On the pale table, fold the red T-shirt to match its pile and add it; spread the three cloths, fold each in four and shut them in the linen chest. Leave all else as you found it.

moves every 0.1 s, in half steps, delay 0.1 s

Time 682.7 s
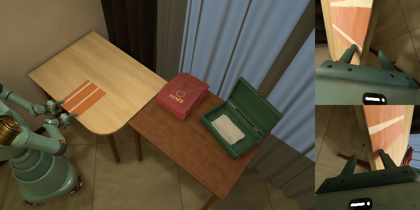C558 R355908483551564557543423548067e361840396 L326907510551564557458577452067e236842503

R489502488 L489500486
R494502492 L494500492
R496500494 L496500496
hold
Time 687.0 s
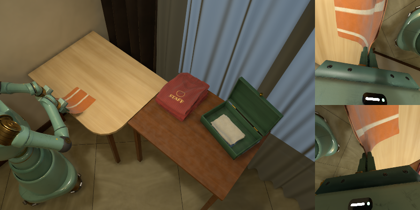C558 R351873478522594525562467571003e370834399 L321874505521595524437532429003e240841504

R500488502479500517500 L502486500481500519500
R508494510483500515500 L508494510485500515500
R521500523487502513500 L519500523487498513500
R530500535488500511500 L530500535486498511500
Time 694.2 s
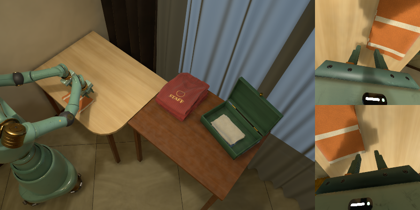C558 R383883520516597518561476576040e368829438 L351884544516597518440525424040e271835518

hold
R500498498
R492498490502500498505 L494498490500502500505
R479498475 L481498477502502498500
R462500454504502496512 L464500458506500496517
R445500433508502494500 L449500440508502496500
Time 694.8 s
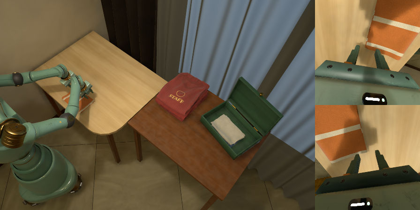C558 R380883517517597519561475575056e370834432 L348884541517597519439526425057e266839517

R438500423510502494512 L443500433508502496512
R440502425508502494500 L445502435508502494500
R445504433506502494512 L451504440508502494512
R449504440508502494500 L455504446508502496500
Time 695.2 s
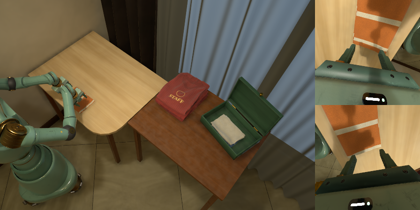C558 R369883503522594525560467573069e370842419 L338884528522594524440533427069e255846514

R458504450508502494512 L462504454508502496512
R464506456508502494500 L468506459508502494500
R470508467508502494512 L475506471508502494512
R479508477508504494500 L481506479510502494500
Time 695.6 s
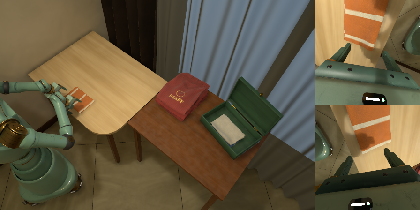C558 R360884492527591530560460569093e368848408 L330885518527592530440540431093e245851511

R487514485508502494500 L487512485510502494500
R492524490510500492500 L494524490510502494500
R496536494510500492500 L496536496510502492500
R498544498510500492500 L498544498510500492500
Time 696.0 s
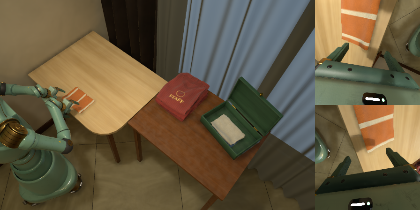C558 R356888488532588536558452566105e367850402 L327888515532588536441548435105e240852509

R500546500508500492500 L498546500508500492500
R502540502 L502542502
R504534504502500500500e506496502 L504534504
R506530506 L506528506500500500500
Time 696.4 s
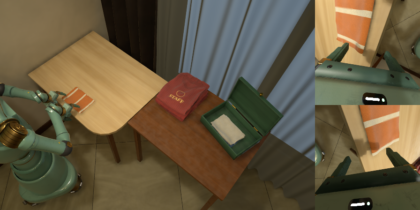C558 R357898488537584540556446563105e367851400 L327898515536584540444554437105e237853509

R508528508 L506528508
R504526508 L506526508
R504520504 L504520506
R502512502 L502514502
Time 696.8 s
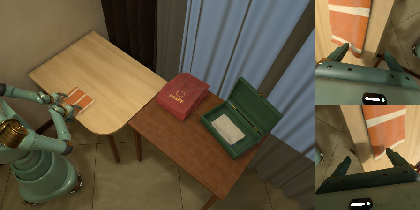C558 R358904490536584541556445563105e367851401 L328904517536584541444554437105e238853509

R502506502
R500502502 L500502500
hold
hold
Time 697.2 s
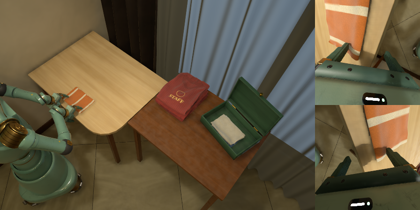C558 R358906490536584541556446563105e367851402 L329906517536584540444554437105e238853509

hold
R500502498 L500502500
R500504498 L500504500
R500506500 L500504500
R498504500 L500504498
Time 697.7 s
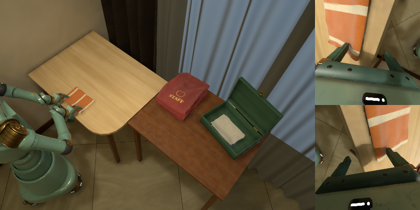C558 R359906490536584541556446563105e367851402 L329906517536584540444554437105e238853509

R498504500 L500504498
L498504500
R500502500
hold
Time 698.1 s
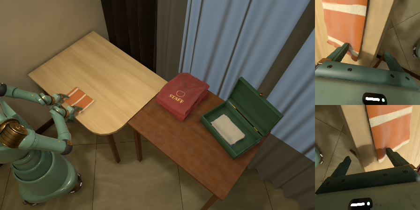C558 R358907490536584541556445563105e366851402 L329907517536584540444554437105e238853509

L500500498
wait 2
L500500500
hold
R500502498
L500502500
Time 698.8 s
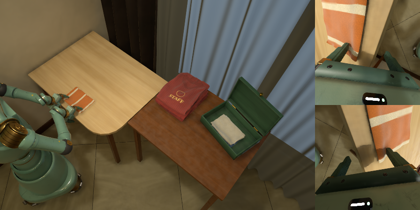C558 R358907490536584541556445563105e366851402 L329907517536584541444554437105e238853509

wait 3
R500500500
hold
R500502500
hold
hold
R496500496 L496500496
